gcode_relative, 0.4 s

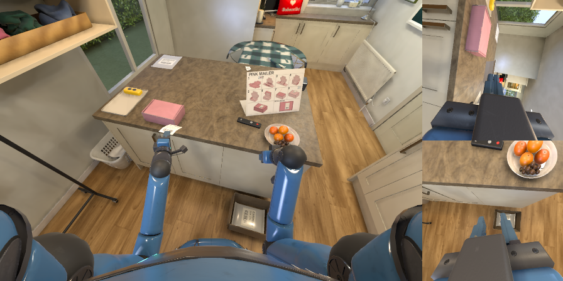R 476 -250 1098, 53 0 -85, 0 -100 0, 35. L 594 218 1122, 97 11 -21, 21 -7 97, 0. Base. Head 0 52. Camera 105 1 1686, 62 0 -78, 0 -100 0

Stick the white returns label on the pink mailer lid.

T2 G91 G1 X0.0 Y0.0 Z0.0 A0.0 B0.0 C0.0 S0.0
M100 (base) 16.8 61.0 0.0
